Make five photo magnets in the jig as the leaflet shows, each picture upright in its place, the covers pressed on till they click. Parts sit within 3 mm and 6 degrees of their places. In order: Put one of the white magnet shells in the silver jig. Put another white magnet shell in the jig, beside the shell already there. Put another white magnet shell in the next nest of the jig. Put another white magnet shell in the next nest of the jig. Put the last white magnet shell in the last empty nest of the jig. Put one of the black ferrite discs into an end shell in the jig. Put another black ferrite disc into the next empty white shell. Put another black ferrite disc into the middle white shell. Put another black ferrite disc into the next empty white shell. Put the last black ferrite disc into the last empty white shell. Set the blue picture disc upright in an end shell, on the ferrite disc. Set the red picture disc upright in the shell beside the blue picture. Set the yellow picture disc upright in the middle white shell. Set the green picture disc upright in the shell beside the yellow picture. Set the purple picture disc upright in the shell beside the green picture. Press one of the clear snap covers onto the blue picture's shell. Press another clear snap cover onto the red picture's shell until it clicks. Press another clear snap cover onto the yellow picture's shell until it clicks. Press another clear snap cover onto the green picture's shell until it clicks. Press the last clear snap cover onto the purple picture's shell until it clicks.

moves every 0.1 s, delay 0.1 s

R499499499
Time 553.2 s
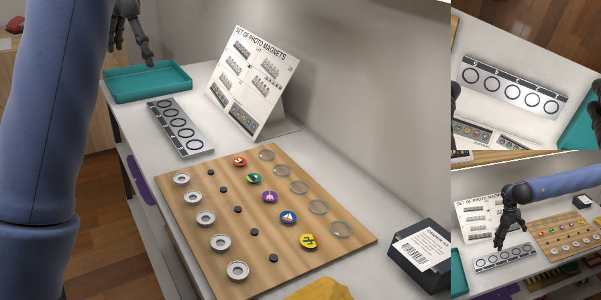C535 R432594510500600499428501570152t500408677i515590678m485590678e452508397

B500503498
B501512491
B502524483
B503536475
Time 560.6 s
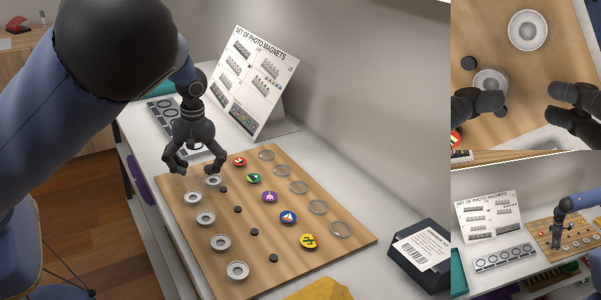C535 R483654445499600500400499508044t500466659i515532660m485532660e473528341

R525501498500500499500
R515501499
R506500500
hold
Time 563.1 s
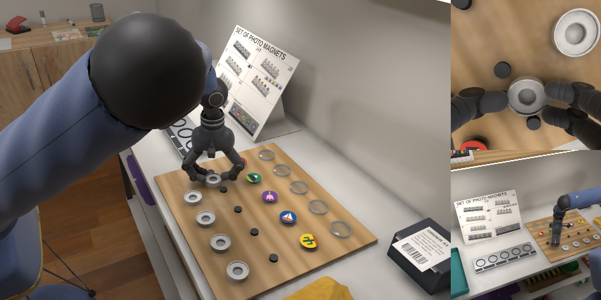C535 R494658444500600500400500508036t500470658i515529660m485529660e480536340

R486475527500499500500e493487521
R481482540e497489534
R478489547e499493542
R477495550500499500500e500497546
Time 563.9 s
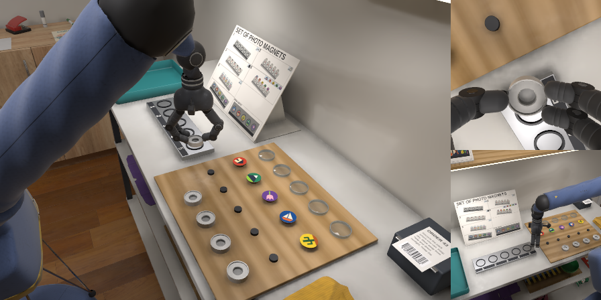C535 R478649480500600499400500506036t500470658i515529660m485529660e475527371

R476498550e494503546
R477499550e493504546
R477499550501499500500e491505547
R477499549e489506546
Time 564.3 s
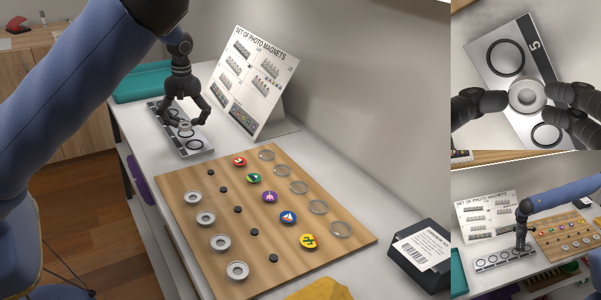C535 R468649502500600500400500505036t500470658i515529660m485529660e472528393

R477499549e487507546
R477499550e485508546
R477499551501499500500e482509546
R477499550e480509546
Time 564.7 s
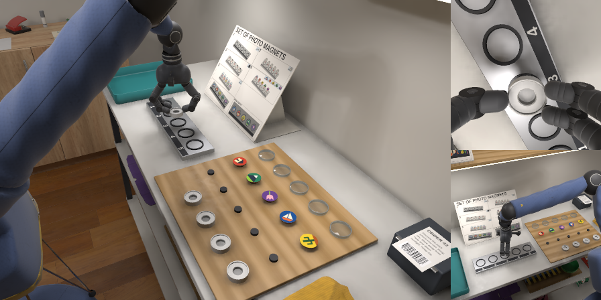C535 R459649524500600500400500504036t500470658i515529660m485529660e465530414

R477498549
R477498549501499499500
R477500548
R479503545
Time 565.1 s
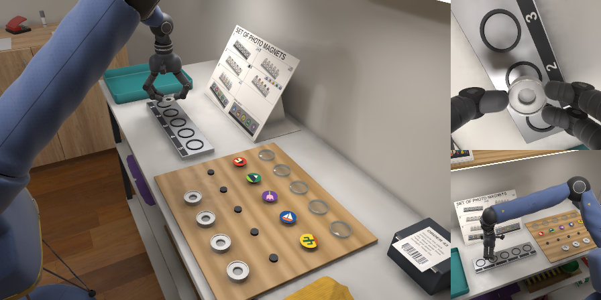C535 R449649546500600500400500503036t500470658i515529660m485529660e455533434

R482507537501499500500
R489510522e489512522
R495511509e497508511
R499506502
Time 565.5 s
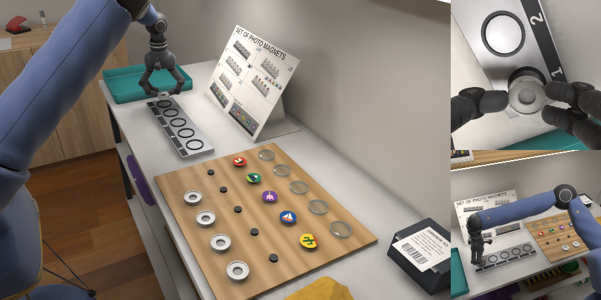C535 R443653560500600499400500502036t500470658i515529660m485529660e446539449

hold
hold
R499499499
hold
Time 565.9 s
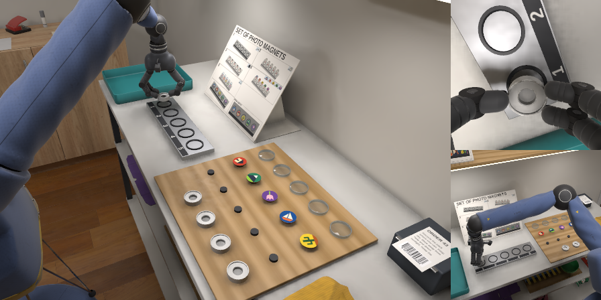C535 R443654561500600500400500502036t500470658i515529660m485529660e446540450

hold
R499499498
hold
R500499499
hold
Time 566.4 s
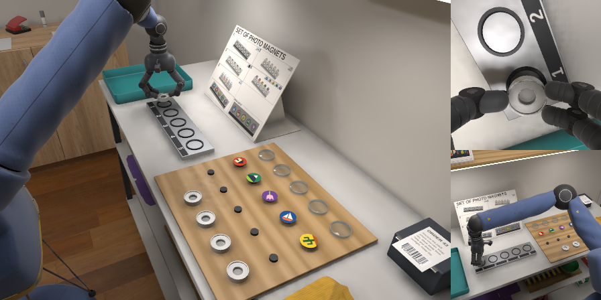C535 R443654560500600501400500502036t500470658i515529660m485529660e447540449

hold
hold
R499503498
R498507498
R499508499
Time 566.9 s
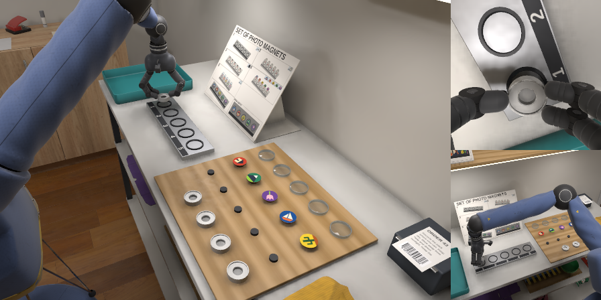C535 R443655560500600500400500502036t500470658i515529660m485529660e447540449

R499507499
R499505499
R499504499t500503499i500498499m500498499
Rt500501500i500499500m500499500
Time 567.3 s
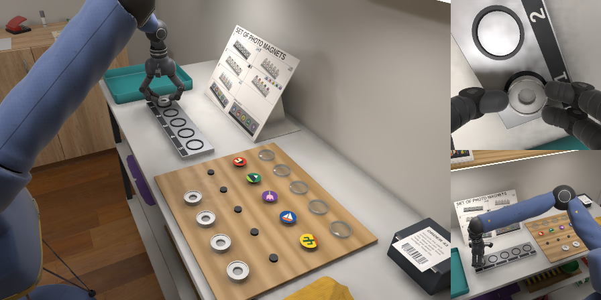C535 R443659560500600500400500502036t500470658i515529660m485529660e448542450

Rt500499500i500501500m500501500
Rt500497500i500503500m500502500
Rt500496500i500504500m500504500
Rm500503500
